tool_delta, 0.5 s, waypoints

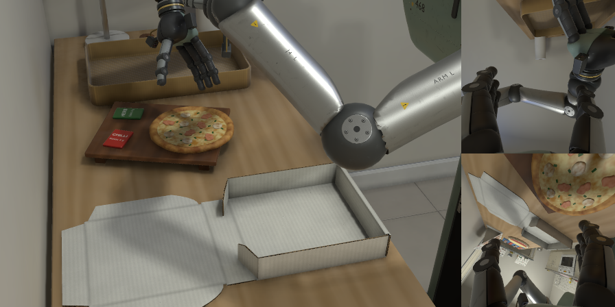R -102 603 1181, 20 76 -62, 62 39 68, 126, tips 0 -75 145, 23 74 147, 0 74 147, -23 74 147. L -16 451 1224, -4 32 95, -99 -11 -1, 126, tips 0 76 145, 23 -74 147, 0 -74 147, -23 -74 147. Base. Camera 791, -1 56 83, 100 1 0

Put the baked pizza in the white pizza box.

R560541459488511417500i500500500m500500500r500500500 L596500529524539583500 B500500500
